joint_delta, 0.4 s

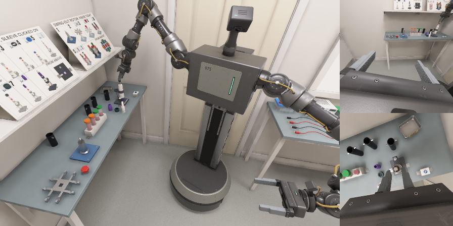R joints 14 135 -75 124 -20 -11 -12, 162 -718 224, 13 -40 -91, -95 -31 0, 27. L joints 36 74 -47 97 -27 47 -138, 511 350 230, 31 -93 -20, -94 -27 -20, 110. Torso joints 741. Base. Camera 972 235 828, -67 -42 -61, -55 83 4

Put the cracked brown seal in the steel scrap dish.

R493475503475498494497500 L500500500501500499500500 B500500500
